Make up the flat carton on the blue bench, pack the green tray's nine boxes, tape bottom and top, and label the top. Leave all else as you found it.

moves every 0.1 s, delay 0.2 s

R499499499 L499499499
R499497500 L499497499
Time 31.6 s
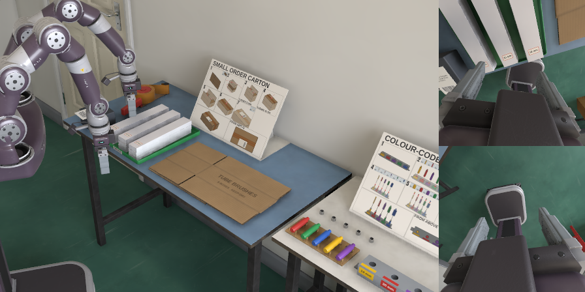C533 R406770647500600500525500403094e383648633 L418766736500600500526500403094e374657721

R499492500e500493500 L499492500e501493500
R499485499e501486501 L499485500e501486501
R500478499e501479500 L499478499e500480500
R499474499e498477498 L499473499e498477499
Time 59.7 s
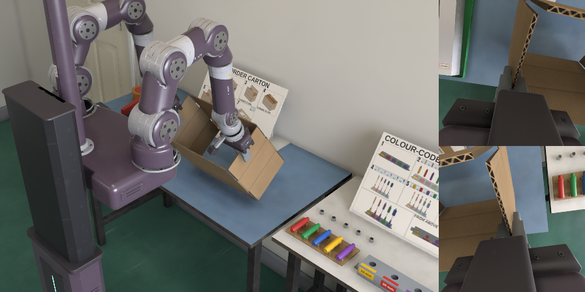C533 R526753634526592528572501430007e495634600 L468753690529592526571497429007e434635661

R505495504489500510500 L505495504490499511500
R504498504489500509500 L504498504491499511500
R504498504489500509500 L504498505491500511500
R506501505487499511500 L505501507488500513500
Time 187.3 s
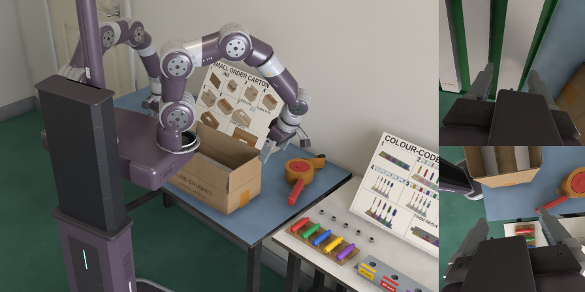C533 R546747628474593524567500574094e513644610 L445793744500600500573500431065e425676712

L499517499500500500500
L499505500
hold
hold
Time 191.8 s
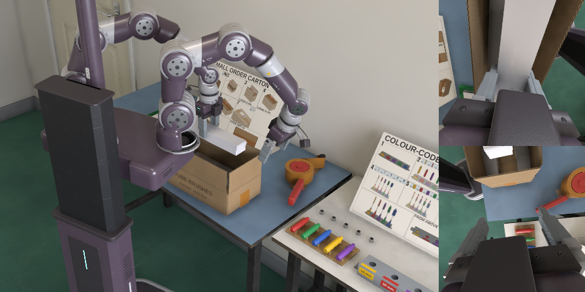C533 R546747628474593524567500574094e512644610 L495754673500600500432500426048e445650664

L501523498507499507500
L505525494505500505500
L509522491500500500500
L505528494497500496500
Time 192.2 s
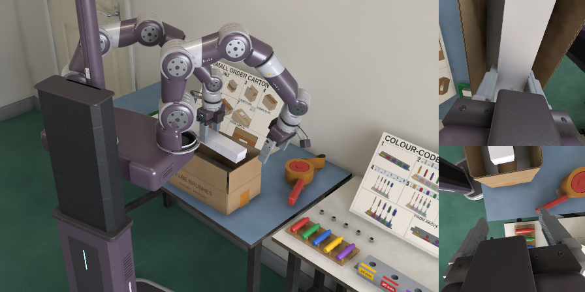C533 R546747628474593524567500574094e512644610 L496761672493600506433500426048e449655663

L499536499495500494500
L495543502496500495500
L495546503497500496500
L497545501
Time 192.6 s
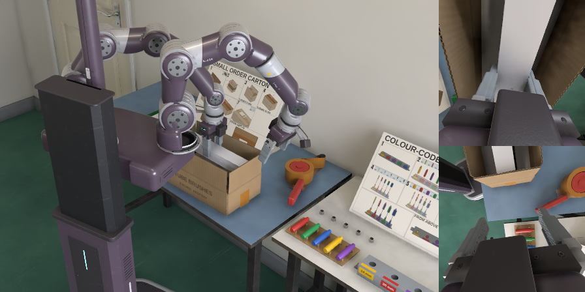C533 R546747628474593524567500574094e512644610 L497778671498600501433499426048e455667664

L497544500
L498541500
L498538500
L498528500
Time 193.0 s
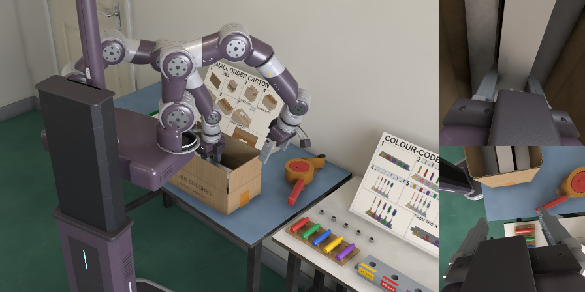C533 R546747628474593524567500574094e512644610 L497797671499600500433499426048e459682666

L499516500
L499507500
hold
hold
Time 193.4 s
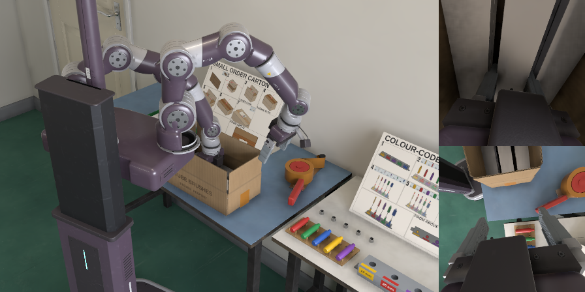C533 R546747628474593524567500574094e512644610 L497806671500600500433500426048e461689666

L499499500500500500507
hold
hold
hold
hold
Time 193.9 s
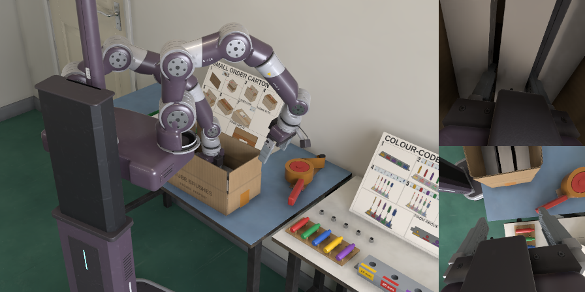C533 R546747628474593524567500574094e512644610 L497806671500600500433500426055e461690666

hold
Re501499500 L499486499e493492498
L499471499
L499458500
L499451500
L499445500
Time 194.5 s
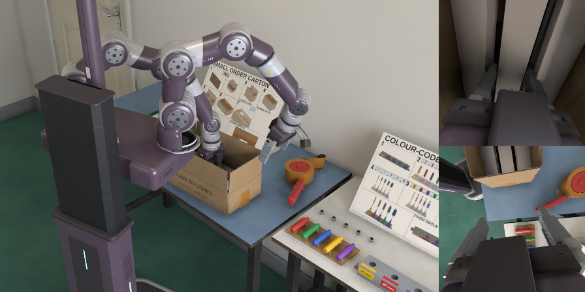C533 R546747628474593524567500574094e513644610 L497798671500600500433500426054e458685665

L499442500
L500439500
L497440502500499501500
L486445515500491501500
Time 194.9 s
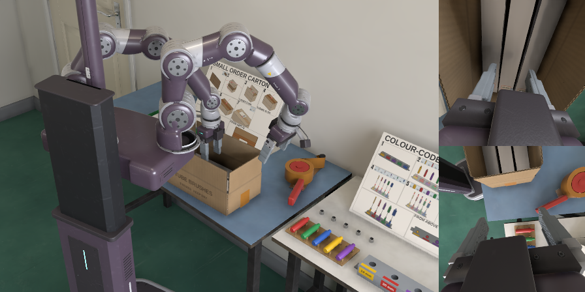C533 R546747628474593524567500574094e513644610 L497774671501600500433500426055e453667665

L474455531500482501500
L464471545500478501500
L457486553500477501500
L454497556501477501500
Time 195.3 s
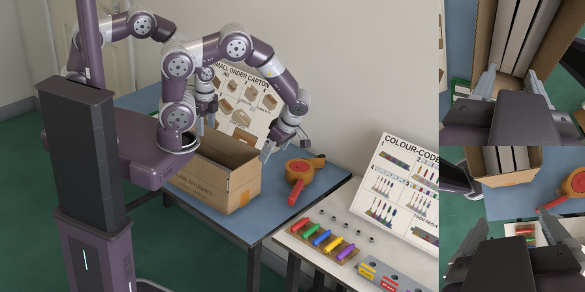C533 R546747628474593524567500574094e513644610 L488752683501600500450500414055e439648669

L454503556501478501500
L454508555501477501500
L454510556501477501500
L454512555501478501500
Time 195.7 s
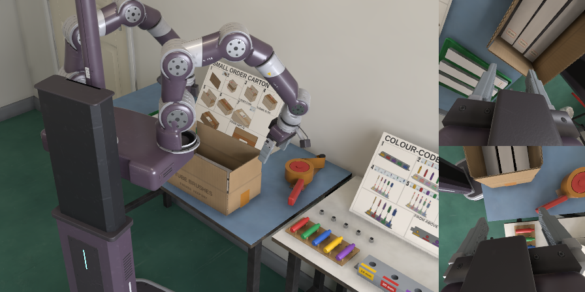C533 R546747628474593524567500574094e513644610 L469753707501600500481500402055e430645681

L454514555501477501500
L454515554501477501500
L455516554501477501500
L455518554501477501500
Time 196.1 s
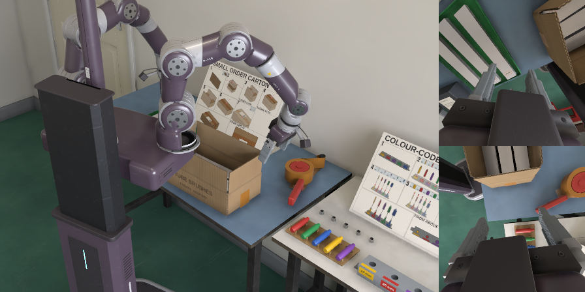C533 R546747628474593524567500574094e513644610 L453758728500600499511499401055e424648692

L455520554501477501500
L456521554501477500500
L456522553502477500500
L456523552502477501500
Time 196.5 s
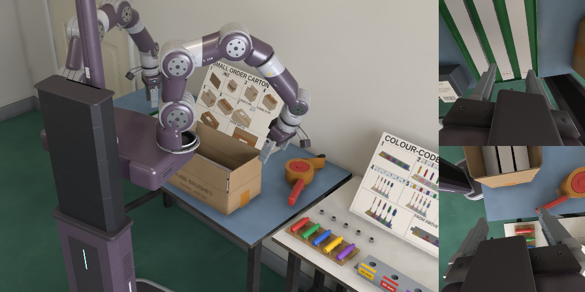C533 R546747628474593524567500574094e513644610 L433768754500600499547499412055e414660711

L459523548501479501500
L474515530501487500500
L489506511
L498500501502499501500
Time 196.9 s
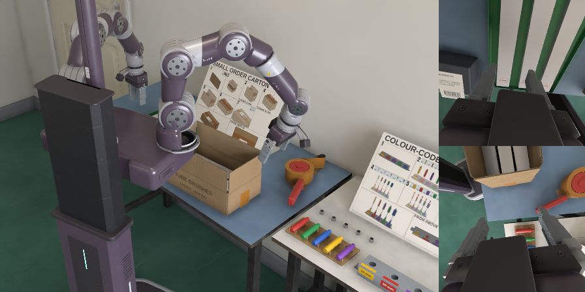C533 R546747628474593524567500574094e513644610 L419776772500600498568499427055e407671721

hold
hold
L499518500500500500510
L499538500
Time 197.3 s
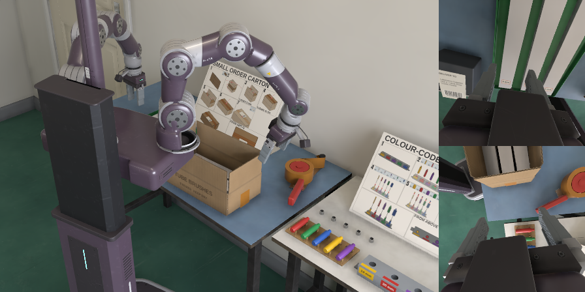C533 R546747628474593524567500574094e513644610 L418776773500600500570500428055e406674723

L499547500
L499545500
L499538498
L499531498
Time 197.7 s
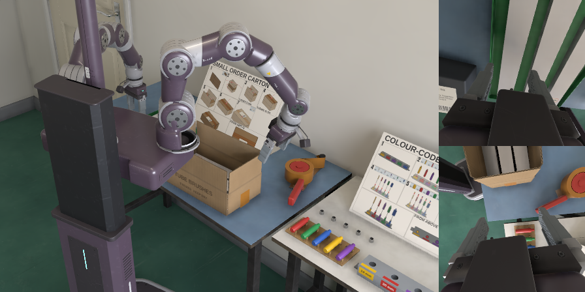C533 R546746629474593524567500574094e513644610 L418792774500600499570500428065e407684725

L499527499
L499525499
Re500499500 L500514500e499517497
L500504499
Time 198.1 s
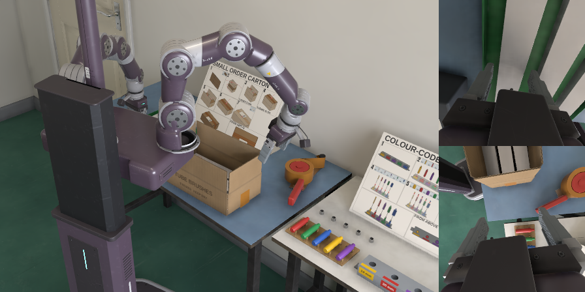C533 R546746628474593524567500574094e513644610 L418805773500600499570500428065e407697727

hold
L499499499
L499499500501500500497
hold
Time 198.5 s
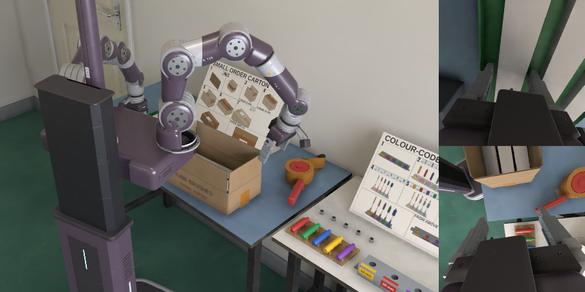C533 R546746628474593524567500574094e513644610 L418808773500600500570500428065e407701726

L499499499500500500497
hold
L500499499500500499497
hold
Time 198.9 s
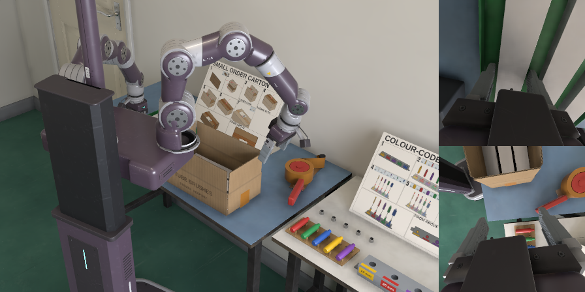C533 R546747628474593524567500574094e513644610 L418808773500600500570500428059e407701726

L499499500500500500497
hold
L500500499500500500497
hold
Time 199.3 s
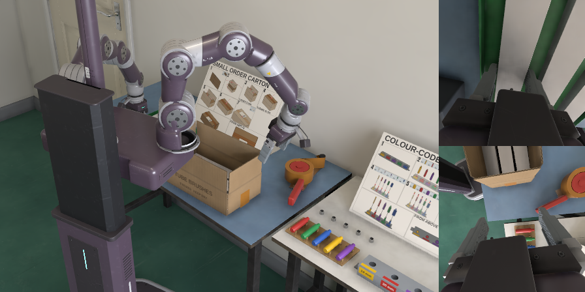C533 R546747628474593524567500574094e513644610 L418808773500600500570500428053e407701726

L499499499500500500497
hold
L499499500500500500497
hold
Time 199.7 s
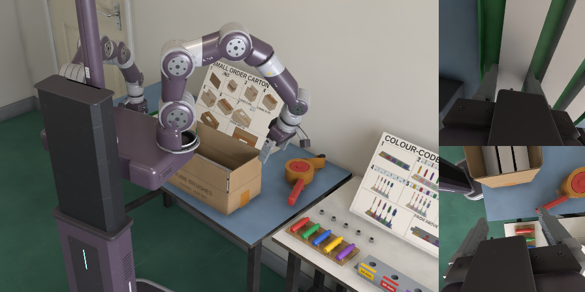C533 R546747628474593524567500574094e513644610 L418808773500600500570500428048e407701726

hold
L500499499
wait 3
L499485499
L500470499500501500500
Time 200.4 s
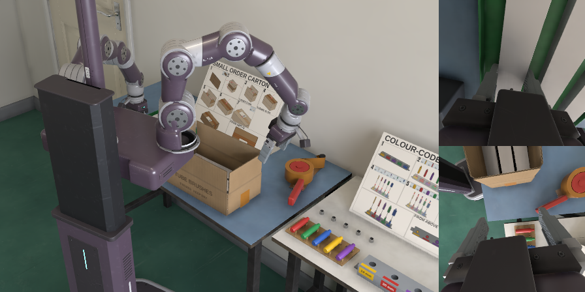C533 R546747628474593524567500574094e513644610 L418808773500600500570500428048e407701726

L503454496500508500500
L507444490500515500500
L513441483500518500500
L520445475499518500500
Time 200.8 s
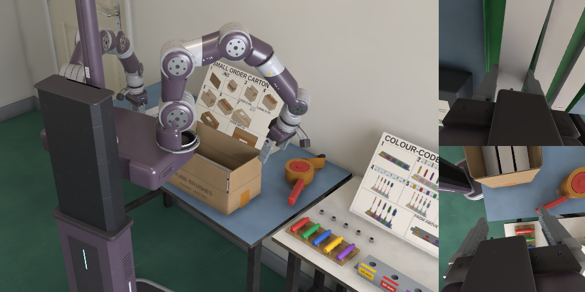C533 R546747628474593524567500574094e513644610 L419794772500600501564500423048e407690725

L526451468499518500500
L530456463499519500500
L533462459498519500500
L534467457498519500500
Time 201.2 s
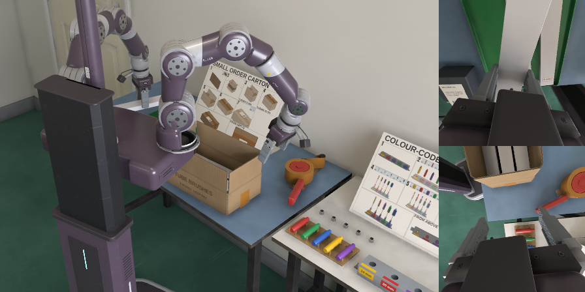C533 R546747628474593524567500574094e513644610 L430769759500600502538501407048e412663713

L536472455499519500500
L538476453499519500500
L538480452499518500500
L539483451499518500500
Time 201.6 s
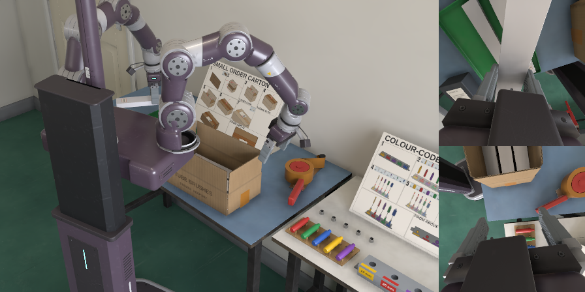C533 R546747628474593524567500574094e513644610 L445758740500600501511501401048e419651699

L539486450498519500500
L540489450498519500500
L540491450499519499500
L539494450499518499500
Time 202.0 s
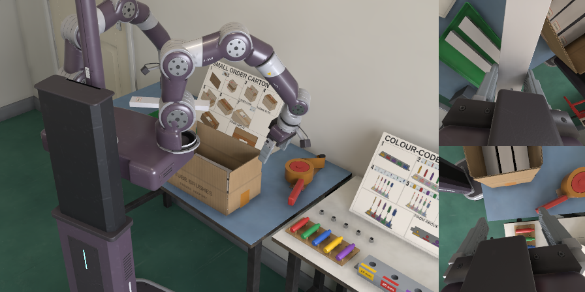C533 R546747628474593524567500574094e513644610 L460752722499600501487501401048e424646689

L540497450499518499500
L541500449499519499500
L539504450499519499500
L539506450499519499500
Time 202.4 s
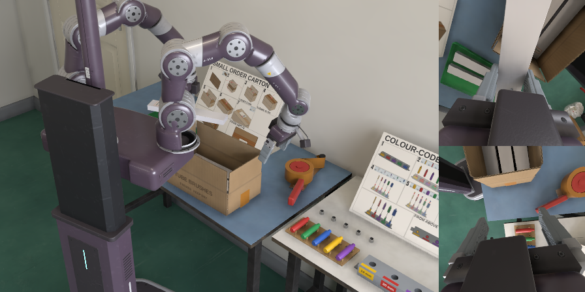C533 R546747628474593524567500574094e513644610 L477750701499600501461501408048e432645678

L539510451499518500500
L536513454499517499500
L522509470499511499500
L508503488
